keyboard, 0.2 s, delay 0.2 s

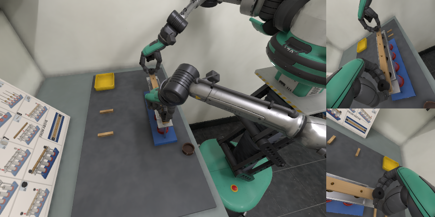R -53 391 633, 0 100 -1, -100 0 6, 22, tips 14 29 124, 23 66 125, 6 66 125, -10 42 56, -22 42 51. L 4 389 359, 0 100 -1, 44 -1 -90, 23, tips 15 -27 125, 23 -65 125, 6 -65 125, -10 -42 56, -22 -41 51. Base. Camera 551, 0 71 70, 100 0 0

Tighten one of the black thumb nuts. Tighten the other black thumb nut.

R> e20 x14 L> d1 e20 x15
